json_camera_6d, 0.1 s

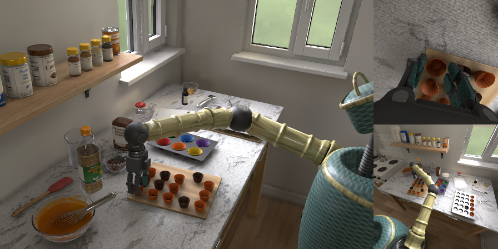R -188 236 1345, -4 88 47, 33 -44 84, 52. Base. Camera 913, 4 -88 -48
{"arm": {"position": [-0.188, 0.236, 1.345], "rotation": [-0.942, -0.190, 0.276, 0.333, -0.435, 0.837], "gripper": 0.052}, "base": [0.000, 0.000, 0.000]}

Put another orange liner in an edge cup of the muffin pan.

{"arm": {"position": [-0.189, 0.241, 1.348], "rotation": [-0.942, -0.194, 0.274, 0.334, -0.439, 0.834], "gripper": 0.052}, "base": [0.000, 0.000, 0.000]}
